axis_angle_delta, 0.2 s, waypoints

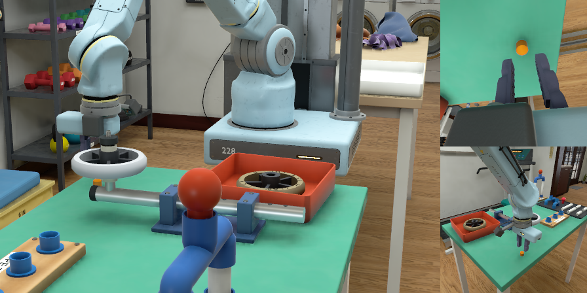R 559 -178 827, 0 0 -100, -1 -100 0, 25. Camera 1704 361 1198, -93 -26 -26, -27 96 1

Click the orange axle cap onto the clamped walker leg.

position: 0.0 0.0 -0.8; rotation: -0.14 -0.06 0.99 0.3
